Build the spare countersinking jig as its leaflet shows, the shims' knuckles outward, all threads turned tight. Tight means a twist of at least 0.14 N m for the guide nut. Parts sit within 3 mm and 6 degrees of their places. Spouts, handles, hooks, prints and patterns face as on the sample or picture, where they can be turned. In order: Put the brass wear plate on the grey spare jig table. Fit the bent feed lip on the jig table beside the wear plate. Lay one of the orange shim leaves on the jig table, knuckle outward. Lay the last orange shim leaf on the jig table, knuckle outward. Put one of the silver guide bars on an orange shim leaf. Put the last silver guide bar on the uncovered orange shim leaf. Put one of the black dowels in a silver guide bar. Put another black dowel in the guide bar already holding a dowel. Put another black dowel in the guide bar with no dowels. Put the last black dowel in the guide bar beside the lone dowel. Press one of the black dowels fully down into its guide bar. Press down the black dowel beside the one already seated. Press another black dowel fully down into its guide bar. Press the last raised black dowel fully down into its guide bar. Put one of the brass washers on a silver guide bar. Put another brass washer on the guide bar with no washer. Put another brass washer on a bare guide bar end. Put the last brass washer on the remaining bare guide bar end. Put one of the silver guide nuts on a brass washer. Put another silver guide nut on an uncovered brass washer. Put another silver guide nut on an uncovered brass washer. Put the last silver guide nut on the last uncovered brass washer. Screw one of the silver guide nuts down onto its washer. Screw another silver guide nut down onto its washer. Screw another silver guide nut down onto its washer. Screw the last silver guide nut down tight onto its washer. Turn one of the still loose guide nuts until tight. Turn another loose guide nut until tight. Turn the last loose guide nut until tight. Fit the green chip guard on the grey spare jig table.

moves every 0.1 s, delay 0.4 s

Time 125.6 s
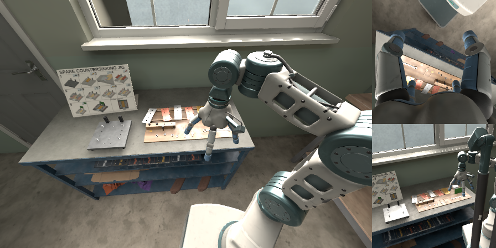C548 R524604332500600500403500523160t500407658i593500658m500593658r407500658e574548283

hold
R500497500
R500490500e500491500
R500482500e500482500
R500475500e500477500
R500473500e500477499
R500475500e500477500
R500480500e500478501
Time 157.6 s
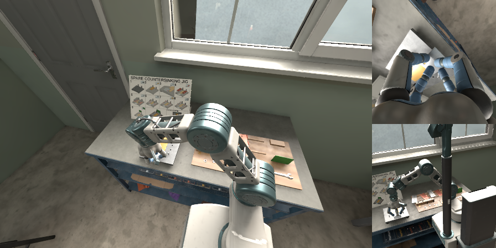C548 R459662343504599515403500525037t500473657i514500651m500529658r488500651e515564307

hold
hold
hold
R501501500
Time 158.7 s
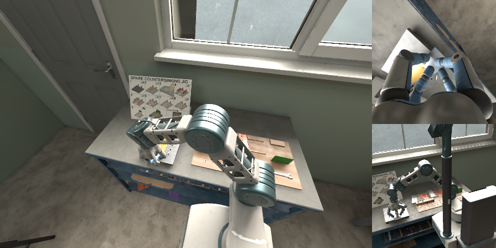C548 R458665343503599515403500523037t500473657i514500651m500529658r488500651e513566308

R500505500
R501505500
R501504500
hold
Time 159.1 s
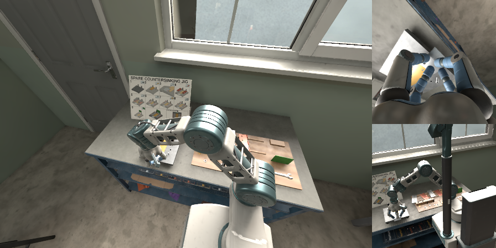C548 R458668343503599515403500523037t500473657i514500651m500529658r488500651e513567308

hold
R500500500
hold
hold
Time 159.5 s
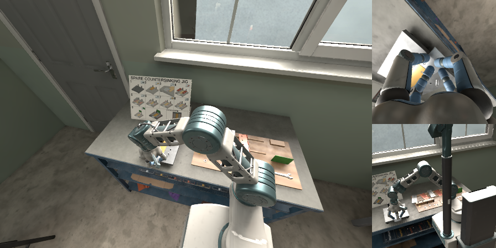C548 R458669343503599515403500523037t500473657i514500651m500529658r488500651e512567308

hold
Rm500483493r500500501
Rt500506497i505500502m500488495r494500503
Rt500498499i514500505m500498498r485500505
Rt500493500i520500506m500505500r479500506
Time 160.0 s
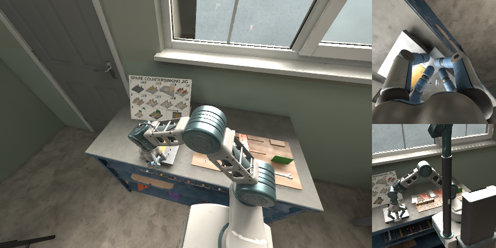C548 R458669343503599515403500523037t500473657i514500651m500529658r488500651e512567308

Rt500492500m500506500r482500504
hold
Rt500498500
Ri502500500
hold
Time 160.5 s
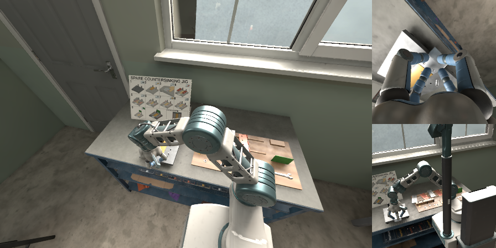C548 R458669343503599515403500523045t500468657i530500657m500532657r471500657e512567308

hold
R501493501t500488500i512500500m500512500r488500500
R505485502500501501500i512500500
R516481507500503501500
R528481512499505501500
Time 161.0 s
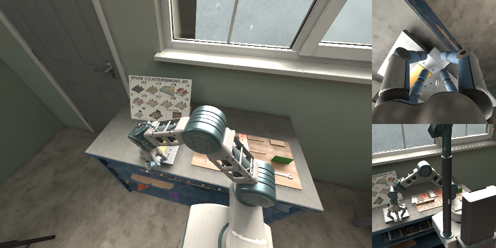C548 R458669343503599515403500523050t500466657i534500657m500535658r466500657e512567308

R539485517498507501500
R546489520498508501500
R549493521498508501500
R550496522497509502500
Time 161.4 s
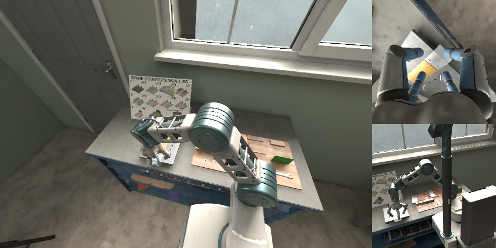C548 R465662346503599515404498527073t500454657i546500657m500546658r454500657e519563308

R550497522497510502500
R550497522497510501500
R550497521497510501500
R550497522497511501500
